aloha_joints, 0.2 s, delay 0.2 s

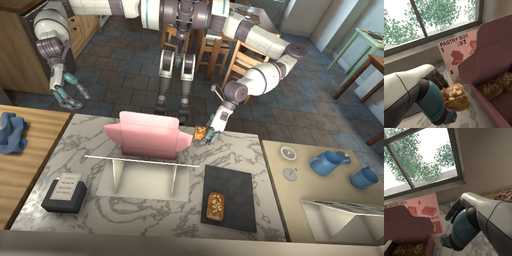R joints 20 83 1 112 96 -32 44, 675 -414 272, 18 72 -67, 97 -25 0, 40, tips 21 27 153, 30 88 155, 6 88 154. L joints 110 59 -97 114 63 -49 65, 713 167 180, -9 -29 -95, -99 10 6, 55, tips 21 -19 153, 29 -94 155, 6 -95 154. Torso joints 465. Base. Camera 1331 -30 917, -65 13 -75, 0 99 17
[1.924, 1.026, -1.686, 1.983, 1.098, -0.859, 1.132, 0.46, 0.021, -0.019, 0.153, 0.029, -0.094, 0.155, 0.006, -0.095, 0.154, 0.342, 1.441, 0.009, 1.948, 1.668, -0.563, 0.776, 0.34, 0.021, 0.027, 0.153, 0.030, 0.088, 0.155, 0.006, 0.088, 0.154, 0.465, 0.000, 0.000, 0.000]

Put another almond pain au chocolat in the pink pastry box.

[1.904, 0.937, -1.677, 2.102, 0.982, -0.959, 1.386, 0.44, 0.021, -0.021, 0.153, 0.029, -0.093, 0.155, 0.006, -0.095, 0.154, 0.350, 1.438, -0.001, 1.946, 1.665, -0.564, 0.775, 0.34, 0.022, 0.027, 0.153, 0.030, 0.088, 0.155, 0.005, 0.089, 0.154, 0.465, 0.000, 0.000, 0.000]
